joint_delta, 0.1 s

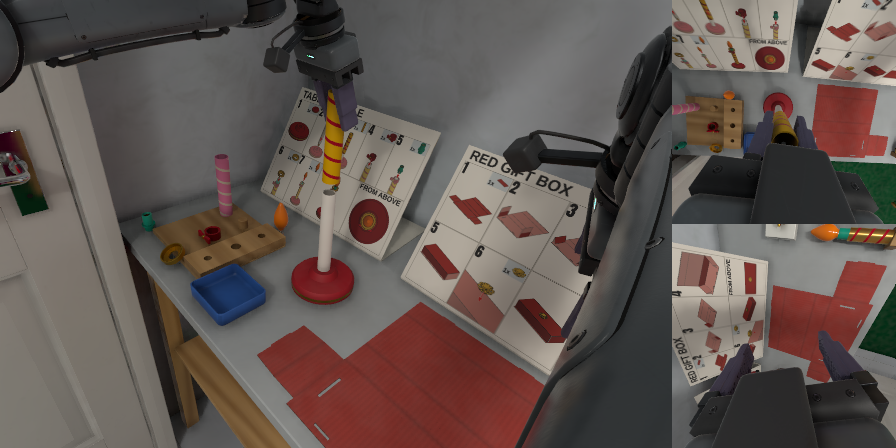R joints -12 4 -6 110 -13 -78 91, 426 -199 297, 33 4 -94, -89 -32 -33, 94. L joints -4 -1 -3 109 -6 -85 4, 476 204 342, 34 -4 -94, -9 -100 1, 31. Torso joints 772. Base. Camera 33 -230 540, 61 58 -54, 72 -69 7

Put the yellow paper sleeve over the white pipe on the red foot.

L497502499485501518500495 B500500500
